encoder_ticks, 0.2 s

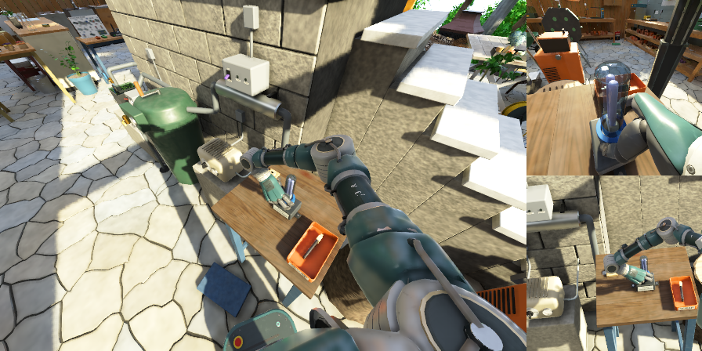R joints 77 25 -112 61 98 -109 -126, 484 -256 79, -6 -56 -82, -100 10 1, 50, tips 16 14 124, 24 78 126, 6 79 125, -10 42 56, -22 42 51. Torso joints 770. Base. Camera 128 -30 689, 63 -21 -75, -32 -95 0
2924,2335,769,2741,3161,807,614,50,16,14,124,24,78,126,6,79,125,-10,42,56,-22,42,51,770,0,0,2048

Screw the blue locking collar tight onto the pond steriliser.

2896,2323,818,2590,3257,791,696,35,18,50,115,22,58,121,6,59,120,-10,42,56,-21,41,52,769,0,0,2048
